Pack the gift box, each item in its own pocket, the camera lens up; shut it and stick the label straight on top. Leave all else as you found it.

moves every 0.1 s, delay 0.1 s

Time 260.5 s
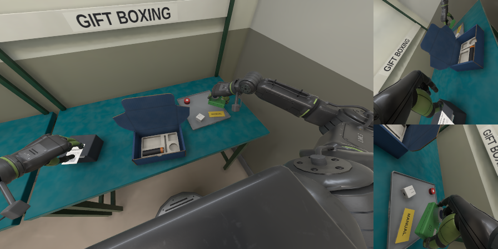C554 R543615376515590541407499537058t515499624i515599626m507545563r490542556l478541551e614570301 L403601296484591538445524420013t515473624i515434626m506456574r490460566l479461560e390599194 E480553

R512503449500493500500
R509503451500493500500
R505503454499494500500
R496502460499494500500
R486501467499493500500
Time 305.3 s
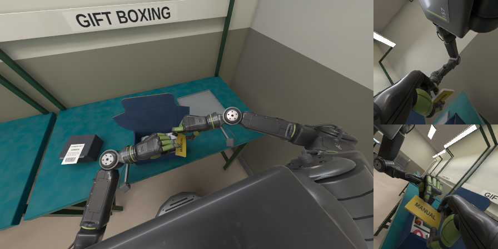C554 R494614318442582496419442491024t516520607i516574607m506545563r490542556l478542551e610585296 L490610305578551536445583501013t515473624i515434626m506456574r490460566l479461560e428627221 E480553

hold
hold
Lt500495500i500506500
hold
Lt500495500i501506500
Lt500495500i501506500
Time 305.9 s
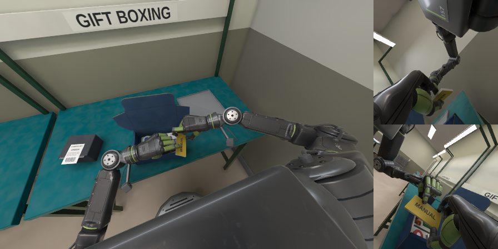C554 R494614318442582496419442491024t516520607i516574607m506545563r490542556l478542551e610585296 L490611305578551536445583501005t515468624i515439626m506456574r490460566l479461560e429627221 E480553

Lt500496500i501506500
Lt500496500i501506500
Lt500495500i501506500
Lt500497500i500505499
Lt500496498i500505498
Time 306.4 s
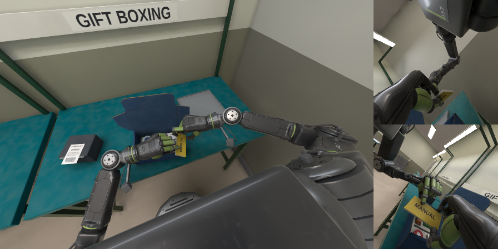C554 R494614318442582496419442491024t516520606i517574607m506545563r490542556l478542551e610585296 L490611305578551536445583501000t515464625i517446626m506456574r490460566l479461560e429627221 E480553

Lt501492496i501509496m500500497r500500497l501500498
L500499499t501489496i502510496
Lm500500497r500500497l501500497
Lm500500497r500500497l501500497
Lm500500497r500500497
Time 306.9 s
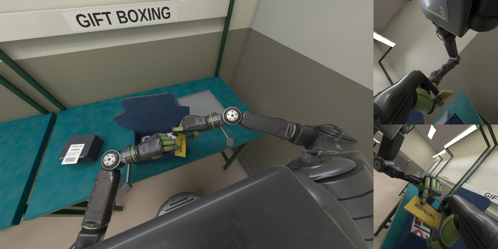C554 R494614318442582496419442491024t516520606i516574607m506545563r490542556l478542551e610585296 L491611305578551536445583501000t515463624i517447625m506456571r490460563l479461557e429627221 E480553

Lm500500497r500500497l500500498
Lm500500497r500500497l500500498
hold
Rt500503499i500497499 Lm500500497r500499497l500499498
Rt500499500i500499500
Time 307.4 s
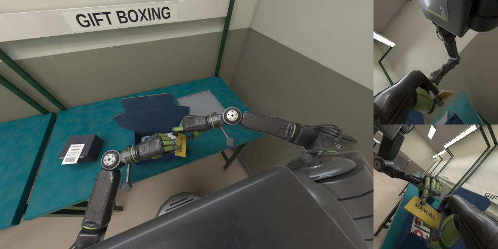C554 R494614318442582496419442491024t516520606i516574607m506545563r490542556l478542551e610585296 L491611305578551536445583501000t515463624i517447625m506456566r490460559l479461553e429627221 E480553

Rt499498500i500502500 Lm500500497l500499498
Rt499496500i500504500
Rt499494503i499506503m500499503r500499502l500499501 Lm500499498r499499499l500499499
Rt500495502i499504502m500500506l501498505
Rt500497502m500500506r500499506l500499503
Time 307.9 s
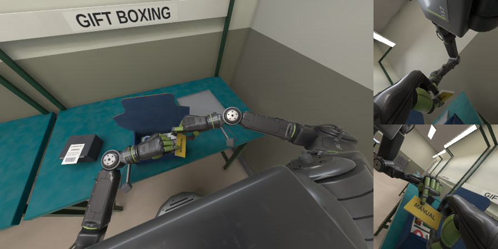C554 R494614318442582496419442491032t515514608i516579610m506544566r490541558l478541552e610585296 L491611305578551536445583501000t515463624i517447625m506455563r490459557l478459551e429627221 E480553

Rm500500506r500499504l501498505 Lr500498499l500499499
R501496499m500499505l501499504
R505492499m500499504r500500502
R510488500m500500503r500500502 L496500499
R514484501r500500502l500500502 L491500499
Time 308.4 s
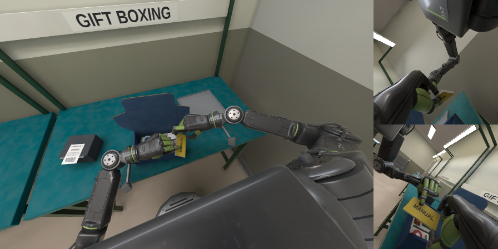C554 R496612318442582496419442491033t515513609i515579609m506543573r490540563l479539558e611584296 L490611305578551536445583501000t515463624i517447625m506455563r490457556l478458550e429627221 E480553

R517482504499502499500r500500502 L488500500500499503500
R519485508497504497500r500500502 L487500502499498507500
R521489514494507495500r500500502 L489499505499498511500
R523494520491511494500 L492498507499498515500
R524496524490513493500 L493498508498497517500
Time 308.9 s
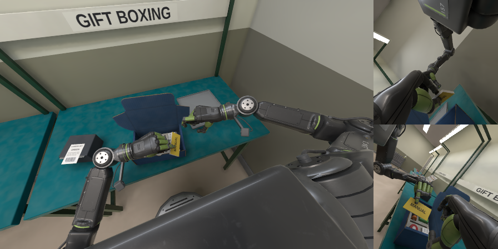C554 R506605324447584495415447502033t515513609i515579609m506544574r490540566l478539560e617573294 L485611307570561537435576498000t515463624i517447625m506455563r490457556l478458550e423625222 E480553

R524496524490513493500 L494498508498497517500
R523495524490513493500 L494498508498497517500
R524496524490514492500 L494497508499497517500
R524496524490514492500 L494498507499497517500
R524496524490513492500 L495498507498497517500
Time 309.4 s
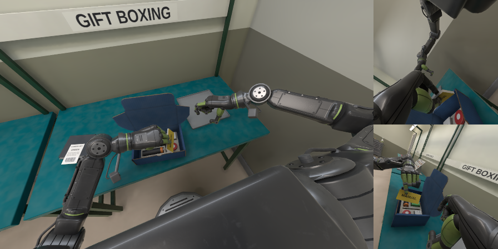C554 R520604337457590490414462533033t515513609i515579609m506544574r490540566l478539560e621561291 L481611312544581538414551492000t515463624i517447625m506455563r490457556l478458550e414620232 E480553

R524496524490513492500 L495498508498496517500
R524497524490513493500 L495498508499497516500t502490497
R521497521492512494500 L495499508499497517500e500489526
R515497515494509495500 L494499508498497517500e502488527
R508497508496505496500 L495500507498497516500
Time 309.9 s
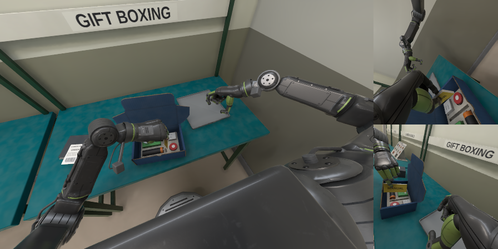C554 R533602350465592483421481558033t515513609i515579609m506544574r490540566l478539560e621558291 L477612316514592537403520485000t515463624i517447626m506455563r490457556l478458550e411614246 E480553

R503498502 L495502507499497514500
L496508505499498511500
L498516501499499507500
L499522499
R499499499 L499525499
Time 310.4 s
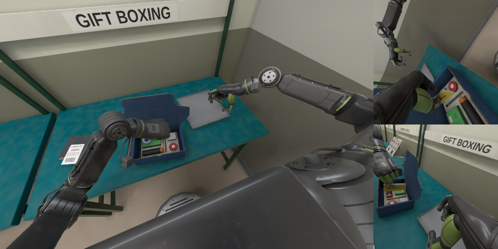C554 R534602351467593481422484560033t515513609i515579609m506544574r490540566l478539560e621558292 L474617319493594534402500481000t515463624i517447626m506455563r490457556l478458550e411610254 E480553

L500522499
L500517499
L499509499
L499503499
hold
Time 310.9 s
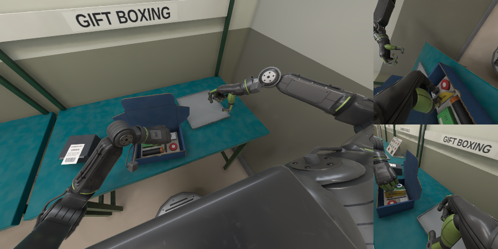C554 R534602352467593482422484560033t515513609i515579609m506544574r490540566l478539560e621558292 L474627320493594534402500481000t515463624i517447626m506455563r490457556l478458550e411613249 E480553

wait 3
R499498498 L500498499
hold
hold
L500499498
hold
hold
L500500500501499499500
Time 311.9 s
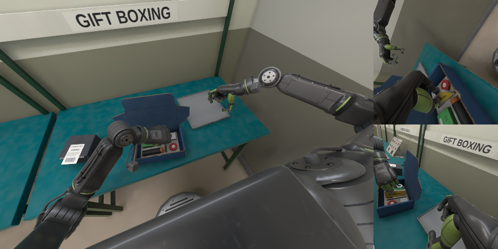C554 R534602351467593482422484560033t515513609i515579609m506544574r490540566l478539560e621558292 L474626319493594534402500481000t515463624i517447626m506455563r490457556l478458550e411613249 E480553

L500502500501498498500
L499503501500497498500
L499504501500496497500
L500505501501496497500
L500505500501497498500
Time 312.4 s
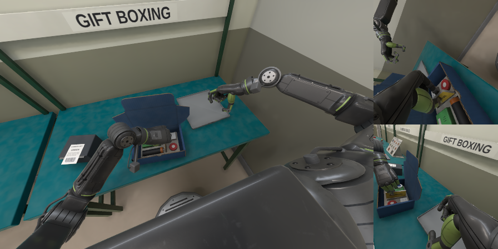C554 R534602351467593482422484560033t515513609i515579609m506544574r490540566l478539560e621558292 L475628320495594534403504476000t515463624i517447626m506455563r490457556l478458550e412614246 E480553

L500505500
L500505500
L500506499
L499505499
L499504499
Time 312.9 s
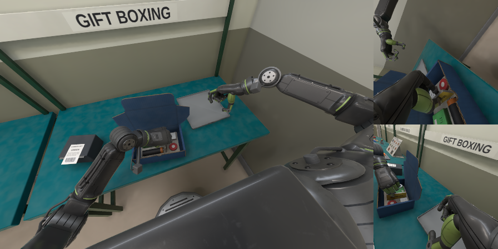C554 R534602351467593482422484560033t515513609i515579609m506544574r490540566l478539560e621558292 L475631321496594535404505474000t515463624i517447626m506455563r490457556l478458550e413615244 E480553

L499503498
hold
L500499499
hold
hold
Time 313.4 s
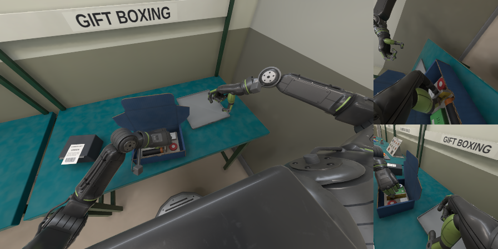C554 R534602351467593482422484560033t515513609i515579609m506544574r490540566l478539560e621558292 L475633321496594535404505474000t515463624i517447626m506455563r490457556l478458550e413616244 E480553

Lt502493498i501507498
Lt501498499i500502499
Lt500501500i500499500
Lt500503500i500497500
Lt500505500i500495500
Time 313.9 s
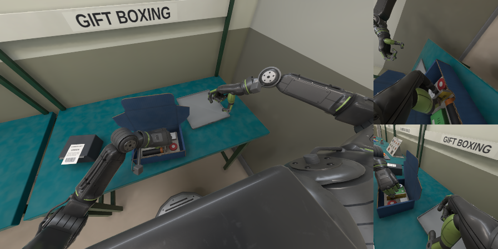C554 R534602351467593482422484560033t515513609i515579609m506544574r490540566l478539560e621558292 L475633321496594535404505474000t515465624i517445626m506455563r490457556l478458550e413616244 E480553

Lt500506500i499492499m500501505r500502504l500502504
Lt500503500m500501504r500501504l500501503
Li499496500m500501508r500502507l501502506
L499498499t500499500m500500504r500500504l501501503
L499493499m500499504r500500504l500500502
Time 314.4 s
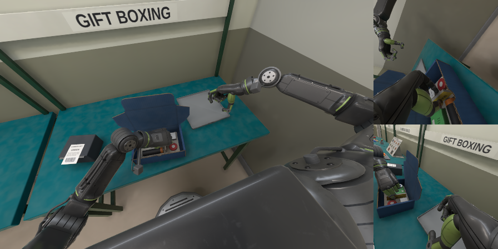C554 R534602351467593482422484560033t515513609i515579609m506544574r490540566l478539560e621558292 L475633321496594535404505474008t515469624i516437625m506456568r490459560l478460554e413616244 E480553

L498485499m500500502r500500502l500500502
L498477499m500500502r500500502
L497471499500500499500m500500502r500500502e500494512
L496469499499499499500m500500502r500500502l501500502e500494513
L493470498499498499500t500505500i499496500r500501501
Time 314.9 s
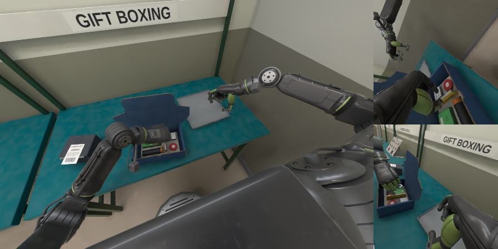C554 R534602351467593482422484560033t515513609i515579609m506544574r490540566l478539560e621558292 L474622321496594535404506474007t515469624i516437625m507456573r490459565l478461558e412613249 E480553

L486475496498494497500m500500501r500501501
L478480495496491494500
L473485493495488493500i500498500
L470486493494487492500
L470487492494487491500
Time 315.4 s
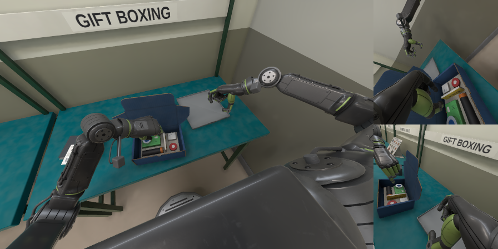C554 R534602351467593482422484560033t515513609i515579609m506544574r490540566l478539560e621558292 L465612319499596529409511461014t515473624i515433625m507456574r490460566l479461559e407611248 E480553

L470487492494486492500
L469488493494486492500
L468487493494486492500e491498486
L469487492494486492500
L470487492494486492500
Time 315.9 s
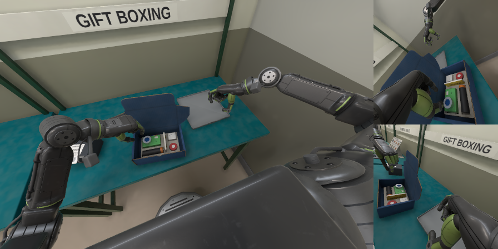C554 R534602351467593482422484560033t515513609i515579609m506544574r490540566l478539560e621558292 L449605315509598520425520437014t515474624i515433625m507456574r490460566l479461559e401610239 E480553

L469487492494486491500
L469488492494486491500
L468488492494486492500
L469488492493486492500
L469487492493486492500e492496491
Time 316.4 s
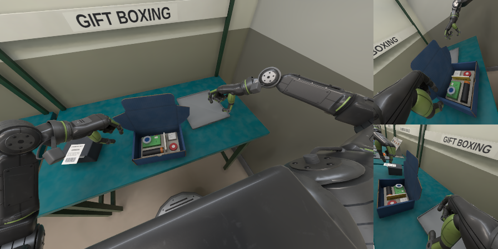C554 R534602352467593481422484560033t515513609i515579609m506544574r490540566l478539560e621558292 L431598310522597512450522416014t515474624i515433625m507456574r490460566l479461559e394606230 E480553

L469487492494486492500
L469487492494487492500
L470488492495487492500
L476491493496489493500
L484493494496493496500
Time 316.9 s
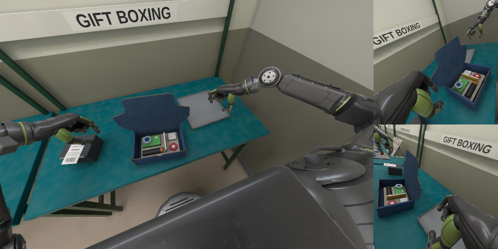C554 R534602352467593482422484560033t515513609i515579609m506544574r490540566l478539560e621558292 L417592307534594509474518405014t515474624i515433625m507456574r490460566l479461559e391604226 E480553

L492496497498496498500
R500499499 L497498499
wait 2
Ri500501501
Rt500499503i499503505
Rt502492510i499511512
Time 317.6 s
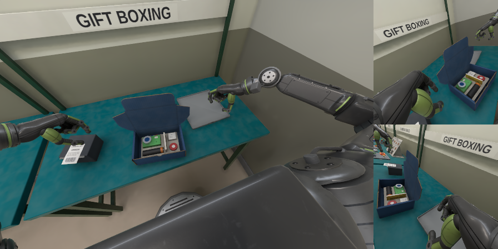C554 R534602352467593482422484560034t515513609i515580610m506544574r490540566l478539560e621558292 L413590305537592509482516403014t515474624i515433625m507456574r490460566l479461559e390603225 E480553

Rt501484514i499520513
Rt498478510i501518509
Rt499484504i501514502
Rt500490500
Rt500496500
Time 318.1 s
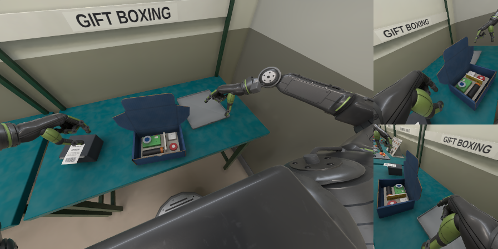C554 R534602352467593482422484560068t515491623i515605624m506544574r490540566l478539560e621558292 L413590305537592509482516403014t515474624i515433625m507456574r490460566l479461559e390603225 E480553

hold
hold
hold
B494506496
B483517488
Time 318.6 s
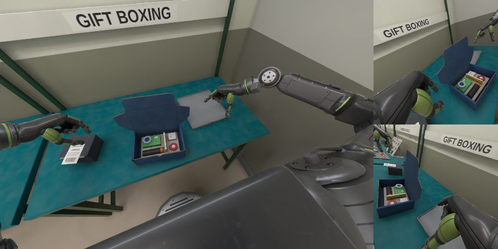C554 R534602351467593481422484560072t515488623i515606623m506544574r490540566l478539560e621558292 L412590305537592509482516403014t515474624i515433625m507456574r490460566l479461559e390603225 E480553

B473529481
B466536477
B463538475
B466535477
B473528481
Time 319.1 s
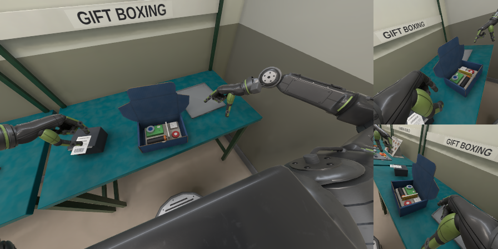C553 R534601351468593482422484560072t515488623i515606623m506544574r490540566l478539560e623557297 L412590305537592509482517403014t515474624i515433625m507456574r490460566l479461559e391603227 E480553

B484517488
hold
hold
hold
hold
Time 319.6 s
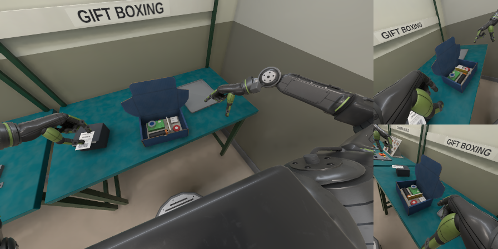C554 R535602352467593482422484560072t515488623i515606623m506544574r490540566l478539560e621559292 L413590306537592509482516403014t515474624i515433625m507456574r490460566l479461559e390603225 E480553

hold
hold
hold
hold
hold
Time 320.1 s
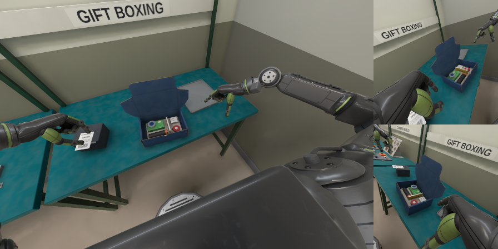C554 R534602352467593482422484560072t515488623i515606623m506544574r490540566l478539560e621558293 L413590305537592509482516403014t515474624i515433625m507456574r490460566l479461559e390603225 E480553

hold
hold
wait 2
Re499506500
Re499515498
Re498518498
